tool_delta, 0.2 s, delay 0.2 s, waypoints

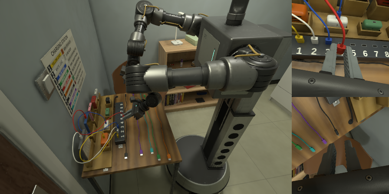R -152 548 828, -33 90 27, -93 -36 5, 18. L -146 625 590, -81 59 1, 2 0 100, 15. Base. Camera 728, -3 63 77, 100 4 0

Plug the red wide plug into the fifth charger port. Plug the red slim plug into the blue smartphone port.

R412445532518482477500 L504537550515511490485 B500500501
